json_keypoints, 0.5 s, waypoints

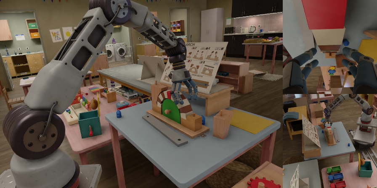R 711 -485 152, -21 -14 -97, 53 -84 1, 68, tips 18 -42 147, 18 42 147, -18 41 147, -18 -41 146. Base. Camera -126 -319 472, 95 5 -31, 2 -100 -9
{"arm": {"points": [737.0, -468.4, 268.4, 688.0, -448.4, 152.1, 734.9, -522.6, 152.7], "thumb": [18.5, -41.9, 147.2], "index": [18.4, 41.9, 146.7], "middle": [-18.4, 41.3, 146.5], "ring": [-18.4, -41.2, 146.5]}, "base": [0.0, 0.0, 0.000]}

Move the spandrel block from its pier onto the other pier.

{"arm": {"points": [809.4, -422.5, 328.5, 760.6, -401.5, 212.2, 806.9, -476.9, 212.8], "thumb": [18.5, -42.2, 147.2], "index": [18.4, 41.8, 146.0], "middle": [-18.4, 41.3, 147.1], "ring": [-18.4, -40.8, 146.6]}, "base": [0.1, 0.0, 0.000]}
